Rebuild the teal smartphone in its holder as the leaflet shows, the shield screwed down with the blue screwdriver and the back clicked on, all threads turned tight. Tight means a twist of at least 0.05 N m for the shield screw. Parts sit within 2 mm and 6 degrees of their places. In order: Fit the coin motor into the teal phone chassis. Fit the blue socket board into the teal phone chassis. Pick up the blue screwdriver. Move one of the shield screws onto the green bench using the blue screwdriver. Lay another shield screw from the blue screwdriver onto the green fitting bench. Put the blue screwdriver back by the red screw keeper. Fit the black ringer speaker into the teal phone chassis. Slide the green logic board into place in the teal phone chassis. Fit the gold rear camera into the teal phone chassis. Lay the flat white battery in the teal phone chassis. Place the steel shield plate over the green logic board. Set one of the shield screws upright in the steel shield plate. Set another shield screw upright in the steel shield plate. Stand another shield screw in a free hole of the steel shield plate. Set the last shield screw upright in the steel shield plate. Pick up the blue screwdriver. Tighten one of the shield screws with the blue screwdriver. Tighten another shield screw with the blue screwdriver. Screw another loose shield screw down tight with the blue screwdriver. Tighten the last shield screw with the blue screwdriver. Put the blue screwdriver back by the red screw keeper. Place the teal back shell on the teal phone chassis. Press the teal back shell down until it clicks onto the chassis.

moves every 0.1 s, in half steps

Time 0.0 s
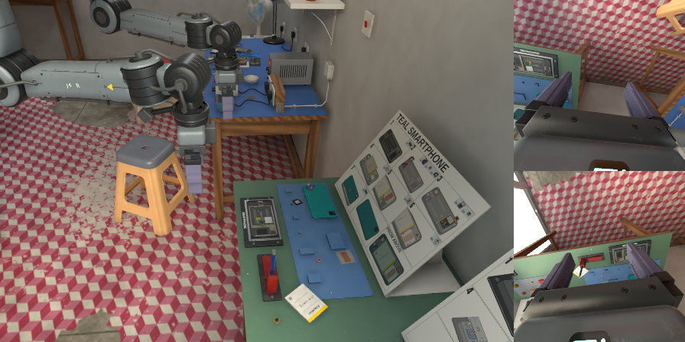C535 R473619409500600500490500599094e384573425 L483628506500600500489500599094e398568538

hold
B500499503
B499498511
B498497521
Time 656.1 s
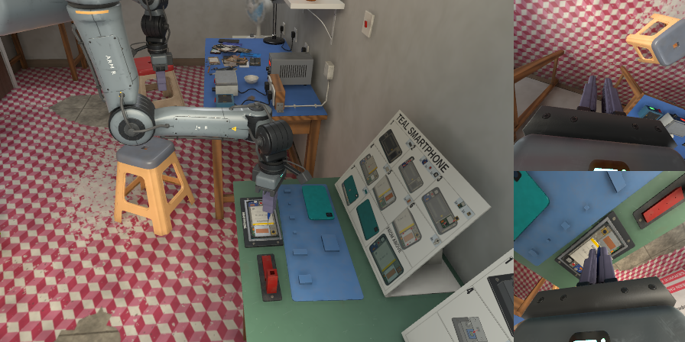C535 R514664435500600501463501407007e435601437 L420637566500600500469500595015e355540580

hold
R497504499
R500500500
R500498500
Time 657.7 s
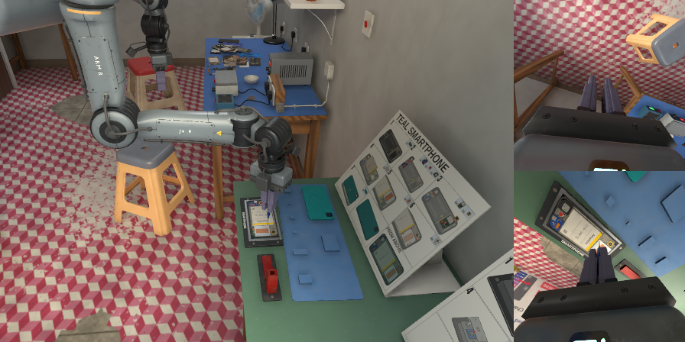C535 R514663436500600500589500455007e427601434 L420637566500600500469500595015e355540580

R499500503500398500500
R500500500500400500500
R499500498500400500500
R498500501500398500500
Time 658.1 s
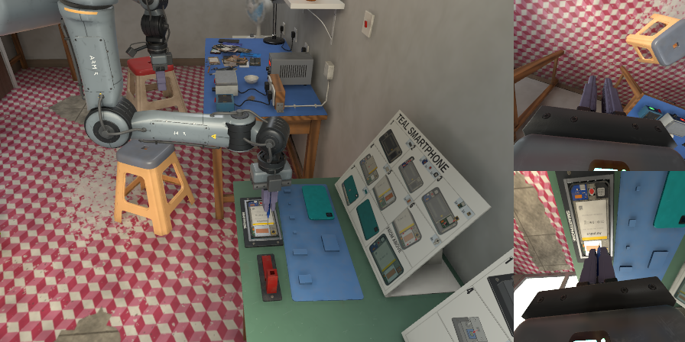C535 R514663436500600500595500531007e424601435 L420637566500600500469500595015e355540580

R497500499500398500500
R499500498500398500500
R501500497500398500500
R500500500500400500500
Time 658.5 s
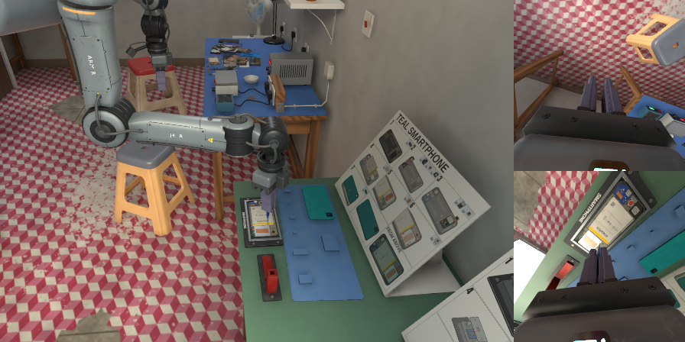C535 R513663435500600500545500589007e423601435 L420637566500600500469500595015e355540580

R500500500501400502500
R500500500501398502500
R502500499502398499500
R501500497502398499500
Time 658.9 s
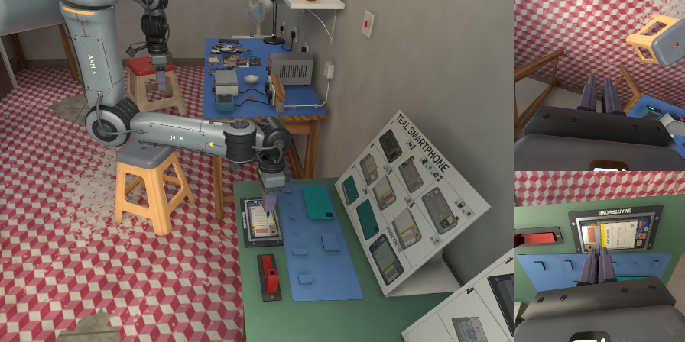C535 R513663435500600500468500595007e425601436 L420637566500600500469500595015e355540580

R499500498500398500500
R502500499500398500500e524500496
R502500499500400500500
R502500499500400500500
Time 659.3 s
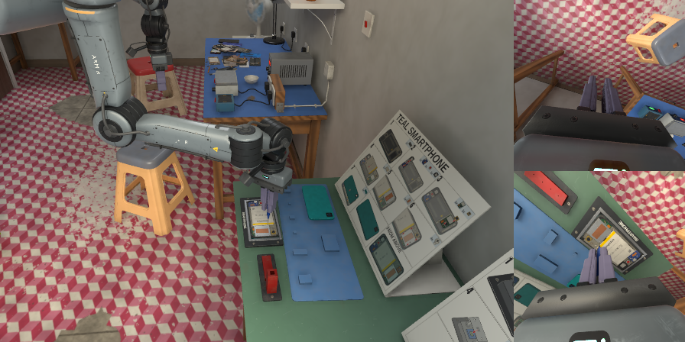C535 R514663435500600500411500545007e429601436 L420637566500600500469500595015e355540580

R500500500500398500500
R500500500500398500500
R503500501501398502500e522500501
R503500501501398502500
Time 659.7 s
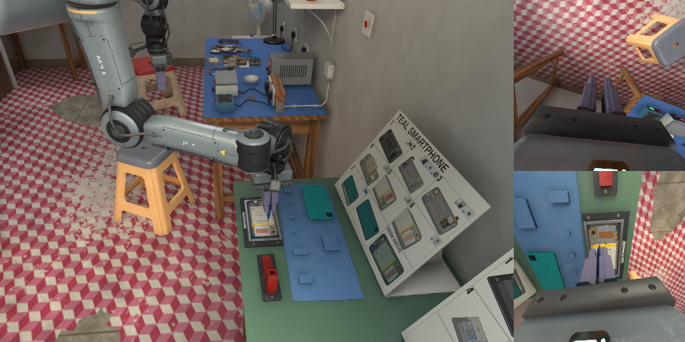C535 R514663435500600500405500468007e434601435 L420637566500600500469500595015e355540580

R501500502500400500500e504500501
R502500499500400500500e494502500
R499500503500398500500e496500501
R501498502499398498500e499500498
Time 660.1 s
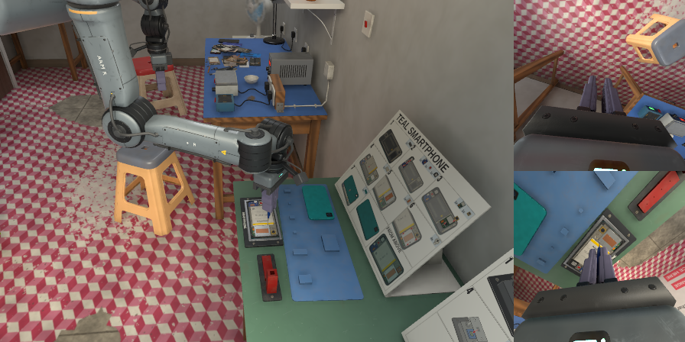C535 R514663435500600500456500410007e434601435 L420637566500600500469500595015e355540580

R500500500500398500500e502500499
R500500500500398500500e503500501
R501500502502400499500e502498499
R500500500500412500500e502498499
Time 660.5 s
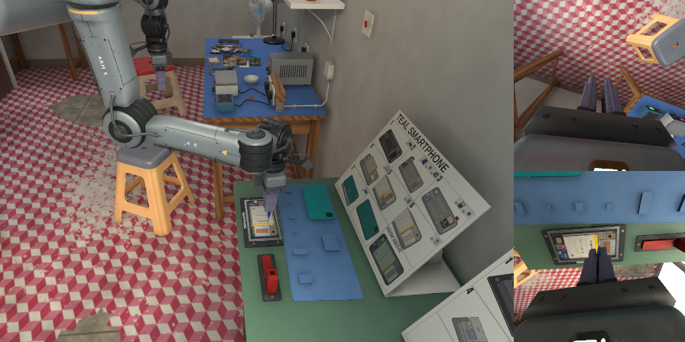C535 R514663435500600500530500405007e435601435 L420637566500600500469500595015e355540580

R500500500500428500500
R498500501500448500500
R500500500500468500500e501500502
R500500500501484502500
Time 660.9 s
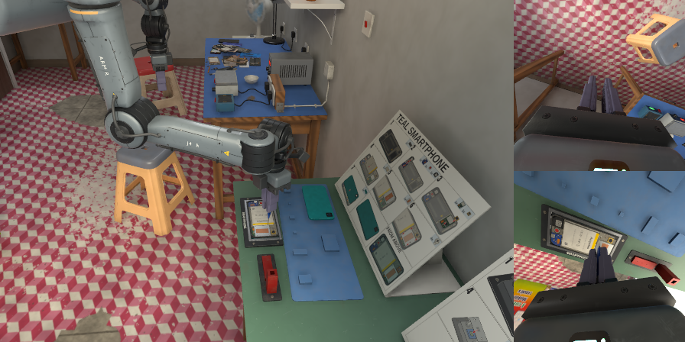C535 R514663435500600500561500421007e436601434 L420637566500600500469500595015e355540580

hold
hold
hold
R498504501
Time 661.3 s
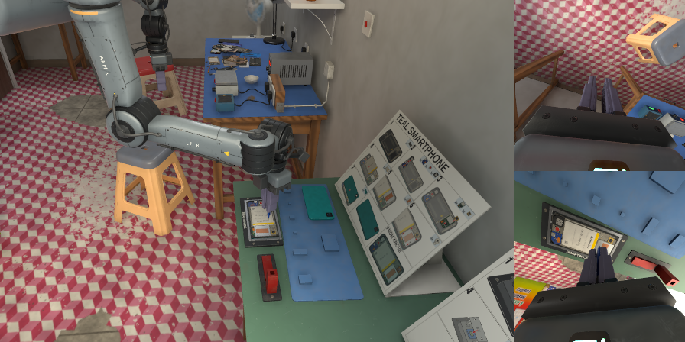C535 R514663435499600500561500421007e436601435 L420637566500600500469500595015e355540580

hold
R500504500
hold
R500502500
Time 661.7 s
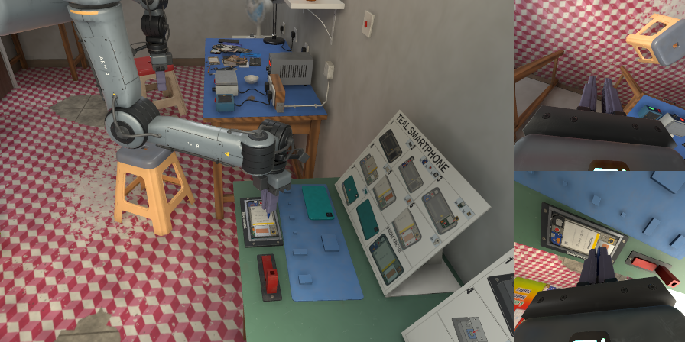C535 R514664436499600500561500421007e436601434 L420637566500600500469500595015e355540580

hold
R498504501
R496506499
R496508499499510498500
R496510499499524498500
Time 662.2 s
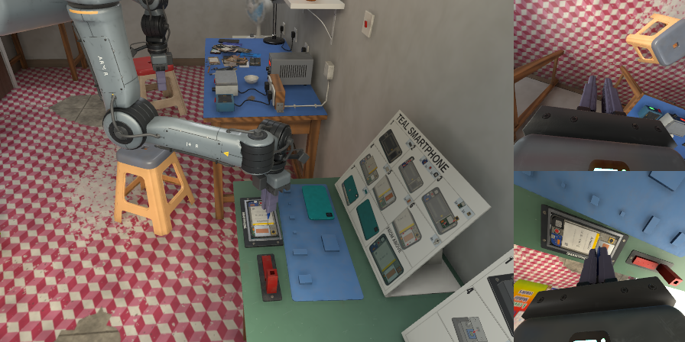C535 R514664436500600500557500418007e435601433 L420637566500600500469500595015e355540580

R496510499500542500500
R496510499500556500500
R496510499500570500500
R496510499500582500500
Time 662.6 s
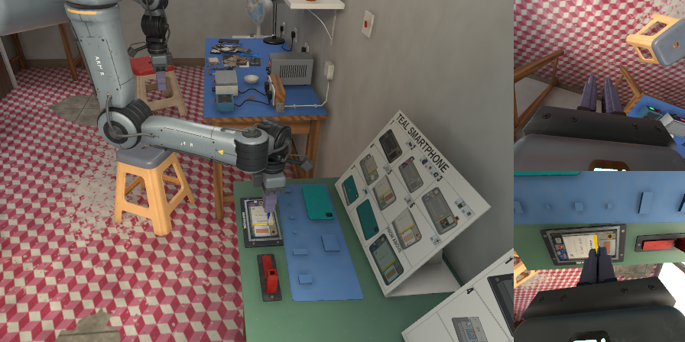C535 R514664435500600500514500401007e432601434 L420637566500600500469500595015e355540580

R496510499500594500500
R496510499500600500500
R495510498503602501500
R495510498503604501500
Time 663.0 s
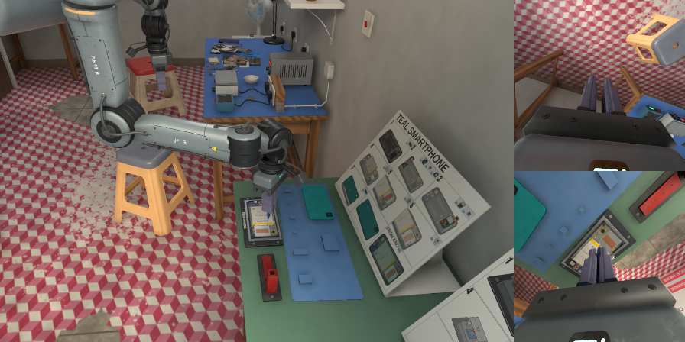C535 R514664435500600500442500418007e427601435 L420637566500600500469500595015e355540580

R496510499500604500500
R496510499498604501500
R496510499500604500500
R496510499500604500500
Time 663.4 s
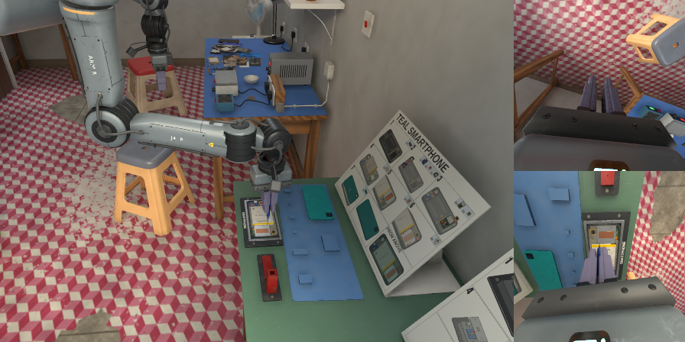C535 R514664435500600500401500483007e424601435 L420637566500600500469500595015e355540580

R496510499500604500500
R496510499502604499500
R496510499500604500500
R496510499500604500500
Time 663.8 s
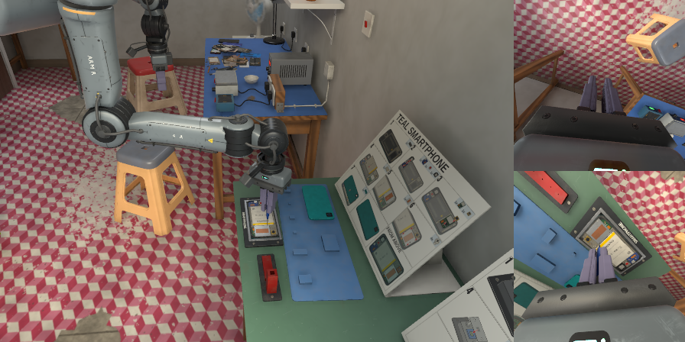C535 R513664435500600500419500558007e423601435 L420637566500600500469500595015e355540580

R496510499500604500500
R496510499500604500500
R496510499500604500500
R496510499500604500500
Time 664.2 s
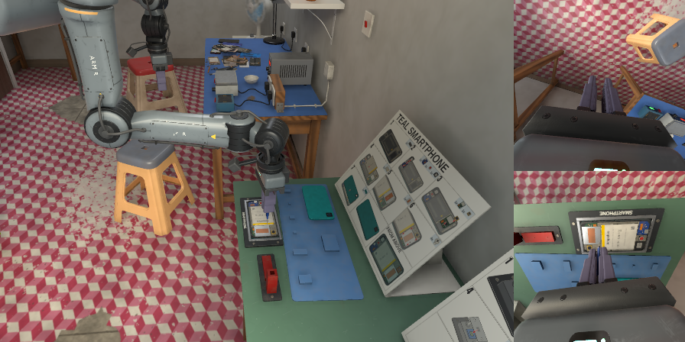C535 R513664435500600500484500599007e424601435 L420637566500600500469500595015e355540580

R496510499500602500500
R496510499500604500500e520500510
R496510499500604500500
R496510501500604500500
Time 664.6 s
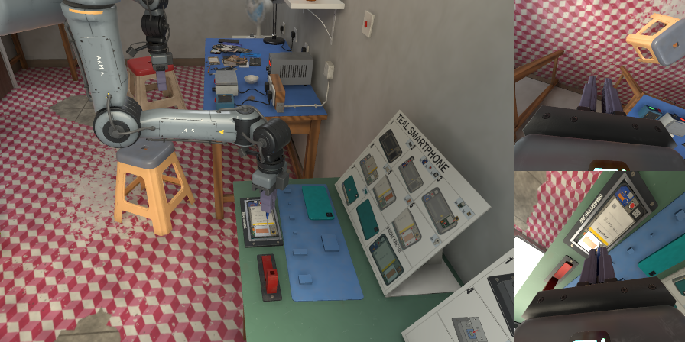C535 R513664436500600500558500581007e428601435 L420637566500600500469500595015e355540580

R498510501500604500500
R498510501500604500500
R497510499500604500500
R497510499500604500500e513498525
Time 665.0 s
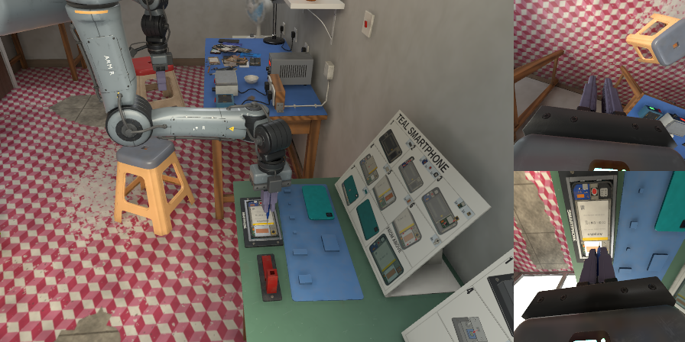C535 R514664436499600500599501516007e433601436 L420637566500600500469500595015e355540580

R497510499500604500500e501498521
R496510499499604498500e498500518
R496510499498604501500e496502514
R497510499500604500500e496500512
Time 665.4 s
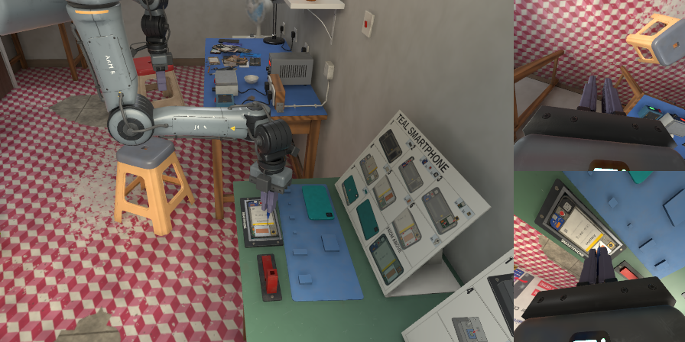C535 R514664436500600501581500441007e434601437 L420637566500600500469500595015e355540580

R497510499500604500500e499500515
R496510499498602501500e499500511
R495510498500604500500e496498514
R495510498500602500500e496500514
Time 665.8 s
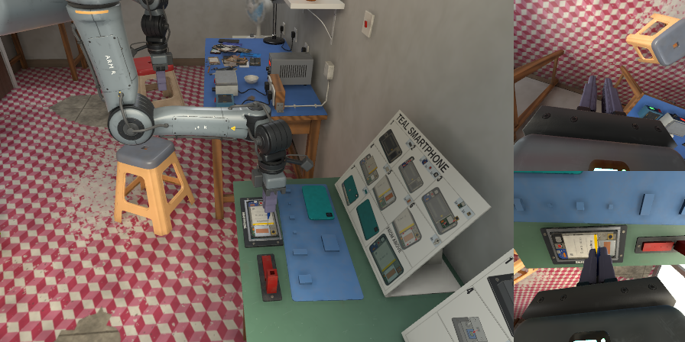C535 R514664436500600501516501401007e434601438 L420637566500600500469500595015e355540580

R496510499500590500500e500500513
R496510499498574501500e499498511
R496510499498552501500e499498511
R496510499500534500500e498498513
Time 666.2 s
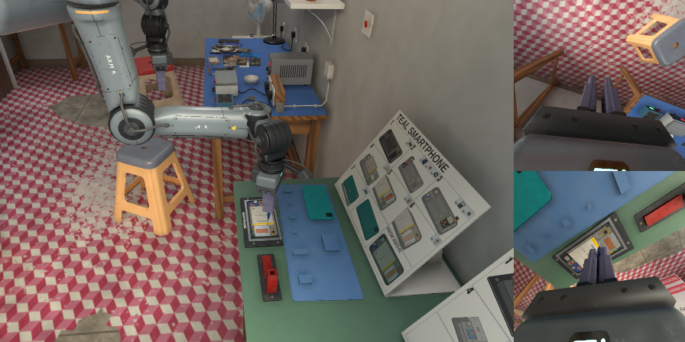C535 R514664435500600500467500405007e435601438 L420637566500600500469500595015e355540580

R496510499500518500500e498500511
Re495500516
hold
hold
R497506499
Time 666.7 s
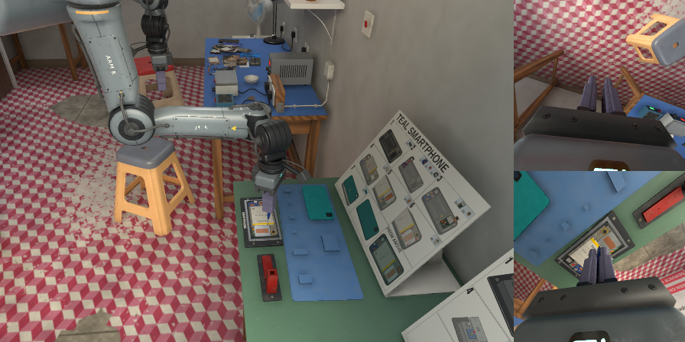C535 R514664435500600500463500407007e435601437 L420637566500600500469500595015e355540580

R500502500
R500498500
R500496500500498500500
R502496499500488500500
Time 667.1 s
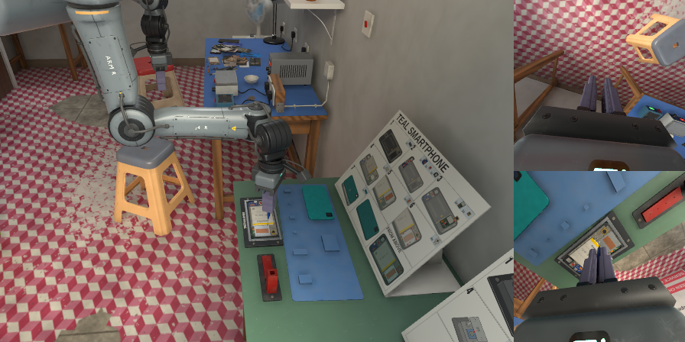C535 R514663435500600500463500407007e435601436 L420637566500600500469500595015e355540580

R502498499500476500500
R500498500500460500500
R499500503500446500500
R499500503500430500500
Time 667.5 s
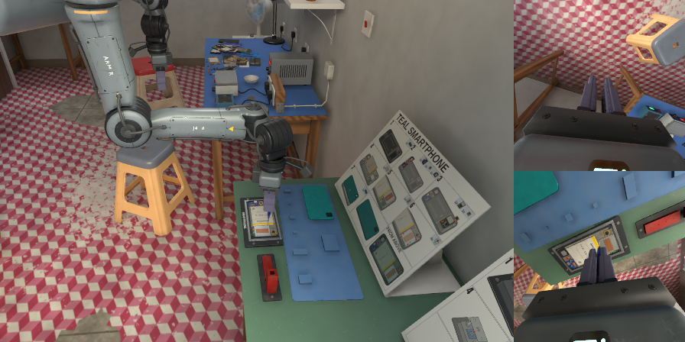C535 R514663435500600500492500400007e433601435 L420637566500600500469500595015e355540580

R500500500502418499500
R500500500502410499500
R500500500500402500500
R498500501500400500500
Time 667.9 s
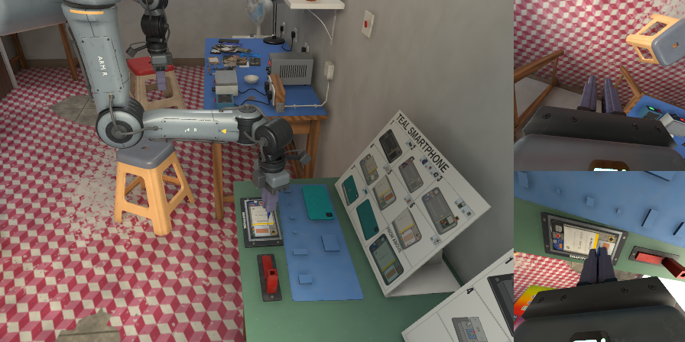C535 R514663436500600500558500418007e429601434 L420637566500600500469500595015e355540580

R498500501500400500500
R498500501500398500500
R500500500502398499500
R500500500502398499500
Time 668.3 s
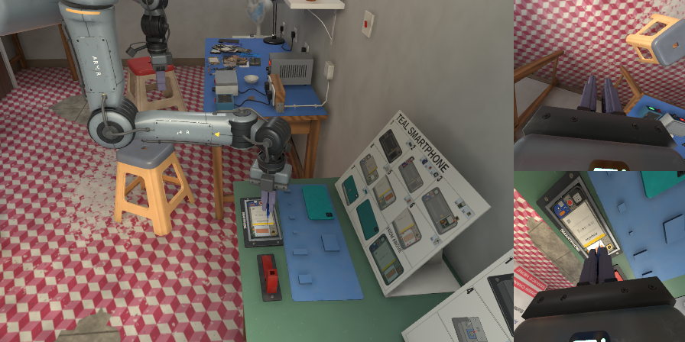C535 R514663436500600500599500483007e425601434 L420637566500600500469500595015e355540580

R500500500500398500500
R498500501500400500500
R497500499500400500500
R500500500500398500500
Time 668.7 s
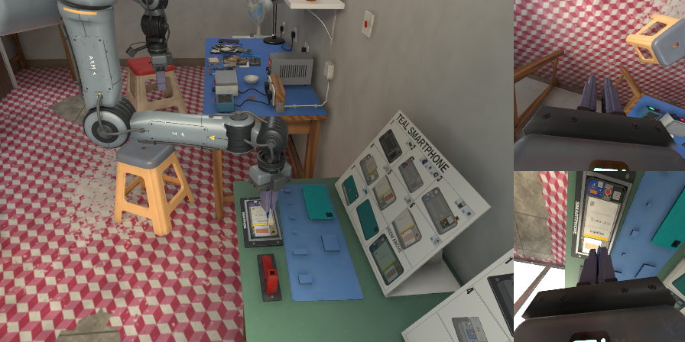C535 R513663436500600500582500557007e423601435 L420637566500600500469500595015e355540580

R501500497500398500500
R499500498502400499500
R500502500502398499500
R500500500500398500500
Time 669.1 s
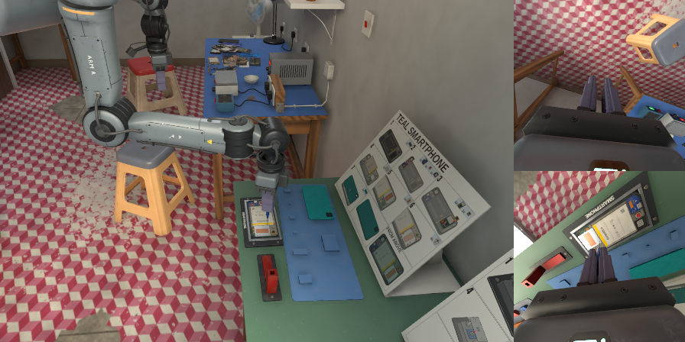C535 R513663435500600500517500599007e423601436 L420637566500600500469500595015e355540580

R502500499500398500500
R501500497500398500500
R500500500500400500500e521500499
R502500499500400500500
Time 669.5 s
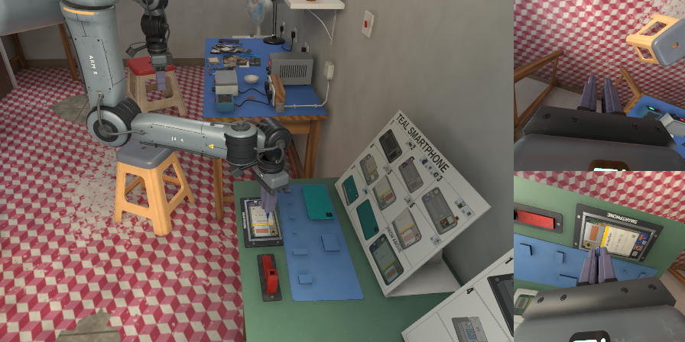C535 R513663435500600500442500582007e426601436 L420637566500600500469500595015e354540580

R502500499500398500500
R500500500500398500500
R500500500501398502500
R502500499501398502500
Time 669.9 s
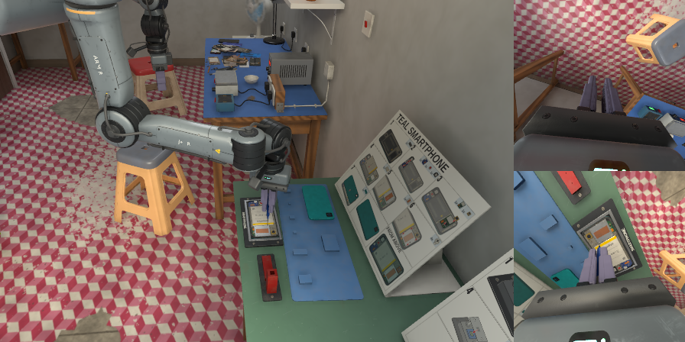C535 R514663435500600500401500516007e432601435 L420637566500600500469500595015e355540580

R503498501500398500500
R500500500500400500500e505500496
R500502500500400500500e497500499
R499500503500398500500e497500499
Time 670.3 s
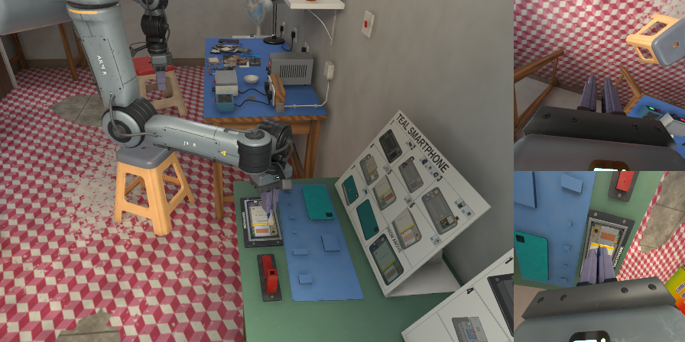C535 R514663435500600500418500442007e434601435 L420637566500600500469500595015e355540580

R502498499500398500500e499500498
R501500502500398500500e500500500
R501500502500398500500e500502500
R500500500500398500500e500500500
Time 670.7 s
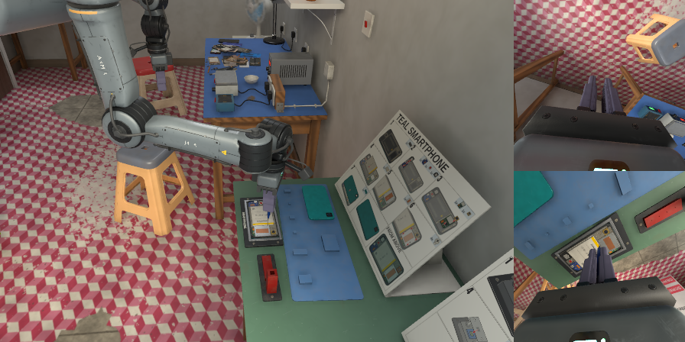C535 R514663435500600500483500401007e434601435 L420637566500600500469500595015e355540580

R500500500502400499500e502500499
R500500500502412499500e502500499
R500500500500428500500
R501500502500448500500e506500498
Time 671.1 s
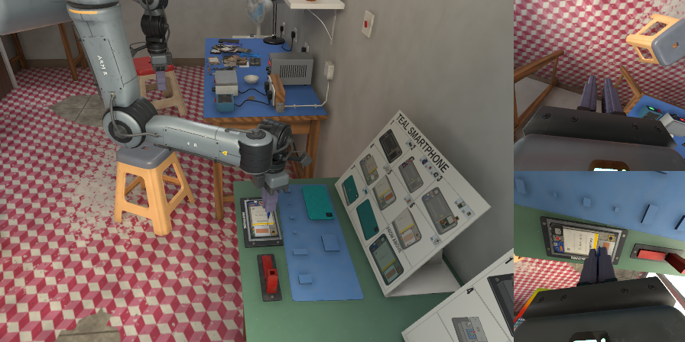C535 R514663436500600500548500412007e435601434 L420637566500600500469500595015e355540580

R500500500500466500500
R498500501500484500500
hold
R500500500500500500500
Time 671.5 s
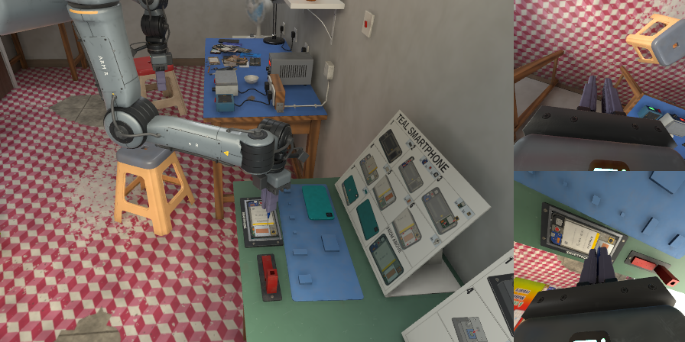C535 R514663435500600500561500421007e436601434 L420637566500600500469500595015e355540580

hold
hold
R501502502
R501504502
hold
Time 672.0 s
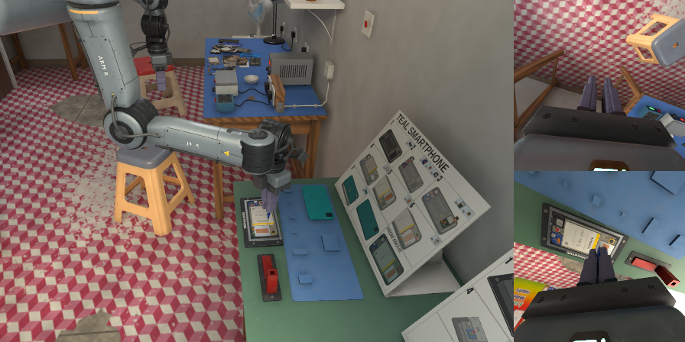C535 R514664436500600500561500421007e435601433 L420637566500600500469500595015e355540580

R500502500
R500502500
hold
R498504501
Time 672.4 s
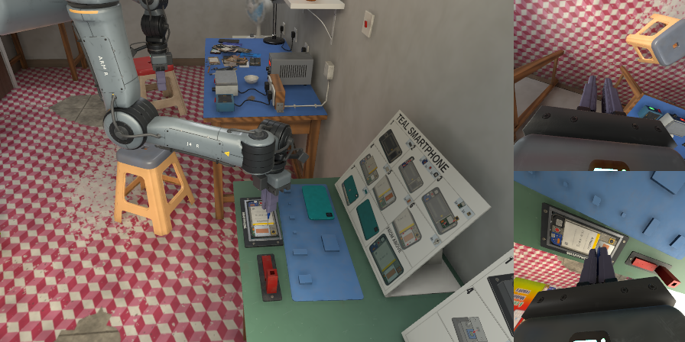C535 R514664436500600500561500421007e436601433 L420637566500600500469500595015e355540580

R496506499500502500500
R496508499500512500500
R494508500500524500500
R494510500500540500500
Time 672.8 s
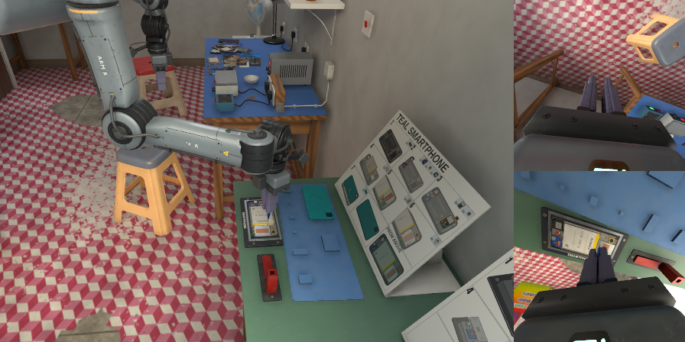C535 R514664436500600500554500416007e434601432 L420637566500600500469500595015e355540580

R496510499501554502500
R496510499501570502500
R496510499500582500500
R494510500500594500500
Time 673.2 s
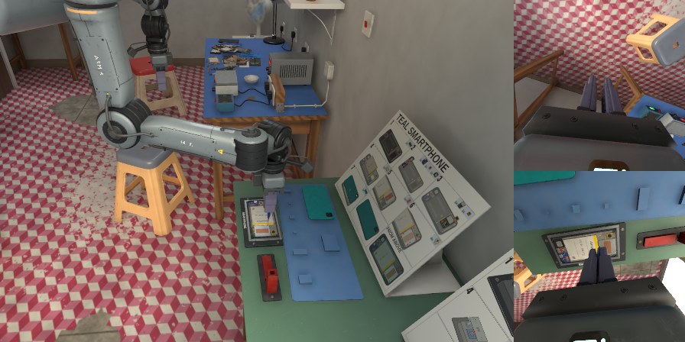C535 R514664436500600500506500400007e431601434 L420637566500600500469500595015e355540580

R494510500501600502500
R494510500501602502500
R494510500501604502500
R494510500503604501500
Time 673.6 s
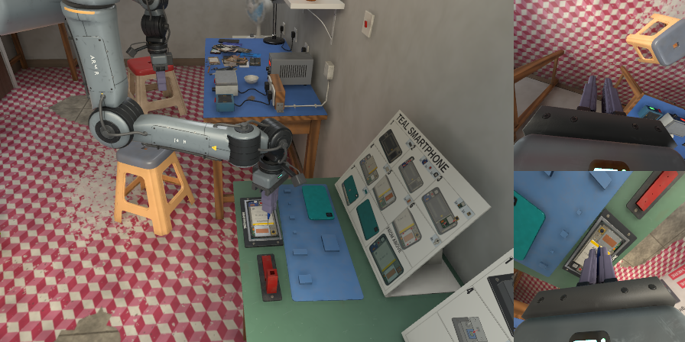C535 R514664435500600499435500424007e427601435 L420637566500600500469500595015e355540580

R494510500503604501500
R494510502501604502500
R494510502501604502500
R494510502500604500500
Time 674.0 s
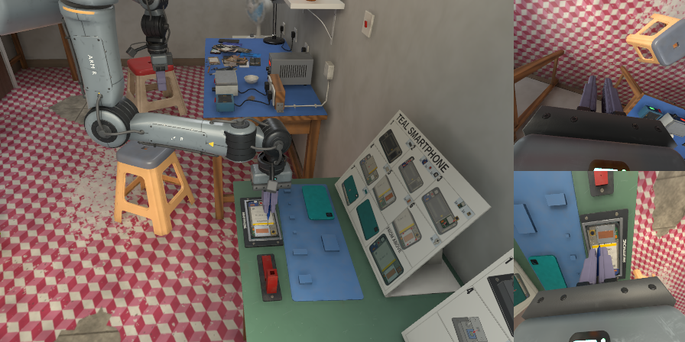C535 R514664435500600500400500493007e424601435 L420637566500600500469500595015e355540580

R494510502502604499500
R494510502502604499500
R495510504500604500500
R497510503503604501500
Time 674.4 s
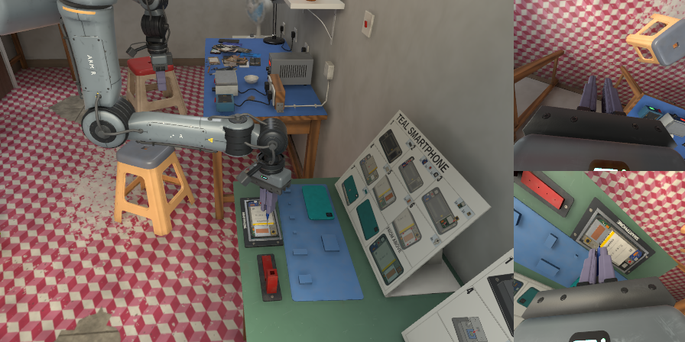C535 R513664435500600499425501566007e423601434 L420637566500600500469500595015e355540580

R496510501503604501500
R497510503500604500500
R497510503499604498500
R496510501501604497500e515500514
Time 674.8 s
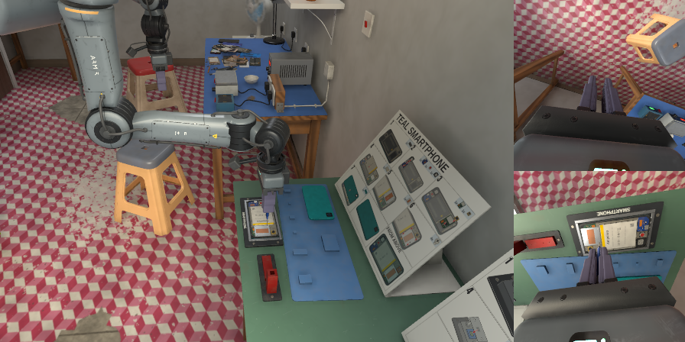C535 R513664435499600499494501600007e425601434 L420637566500600500469500595015e355540580

R496510501502604499500e518500517
R497510503502604499500e518500515
R496510501502604499500e519500519
R498510501500602500500e522498520
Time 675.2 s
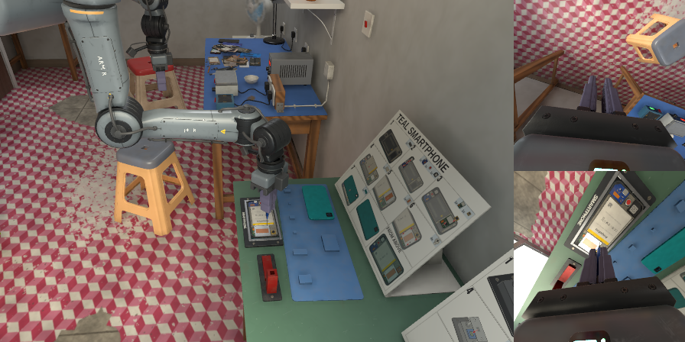C535 R513664436500600500566500575007e429601435 L420637566500600500469500595015e355540580

R498510501500604500500e525498523
R498510501500604500500e521498525
R498510501499604498500e507500521
R496510501499604498500e499498522
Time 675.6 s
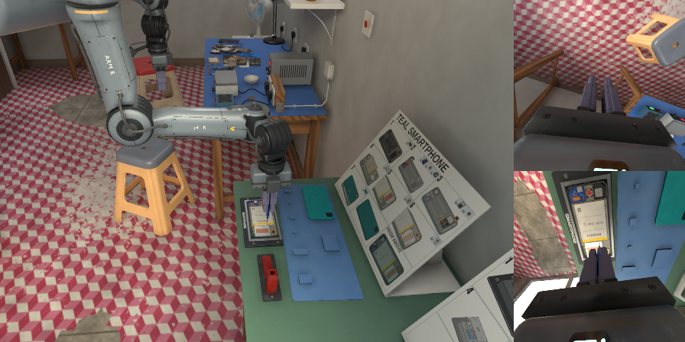C535 R514664436500600500600500506007e434601437 L420637566500600500469500595015e355540580

R497510499500602500500e498498518
R497510499500604500500e498498513
R496510499500604500500e500500513
R496510499500604500500e498500513
